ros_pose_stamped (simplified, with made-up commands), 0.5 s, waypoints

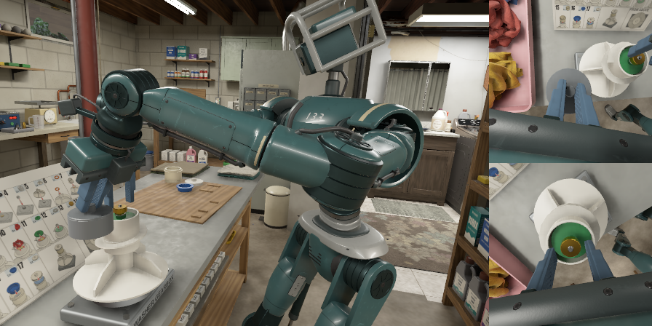R 572 -19 255, 1 0 -100, -85 -53 0, 42. L 622 153 316, 31 -38 -87, -78 -62 0, 14. Base. Camera 591 702 507, -40 -89 -22, -92 40 5
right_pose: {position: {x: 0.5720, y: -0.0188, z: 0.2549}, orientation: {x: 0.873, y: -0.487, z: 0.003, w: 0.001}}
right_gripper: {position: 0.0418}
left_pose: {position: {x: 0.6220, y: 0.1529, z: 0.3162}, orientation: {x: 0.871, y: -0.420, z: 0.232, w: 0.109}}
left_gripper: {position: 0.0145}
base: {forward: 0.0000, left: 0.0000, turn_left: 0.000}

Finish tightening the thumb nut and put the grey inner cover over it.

right_pose: {position: {x: 0.5763, y: -0.1154, z: 0.2909}, orientation: {x: 0.898, y: -0.433, z: 0.071, w: 0.034}}
right_gripper: {position: 0.0879}
left_pose: {position: {x: 0.5726, y: 0.0786, z: 0.3151}, orientation: {x: 0.871, y: -0.420, z: 0.232, w: 0.109}}
left_gripper: {position: 0.0000}
base: {forward: -0.0001, left: 0.0001, turn_left: 0.000}
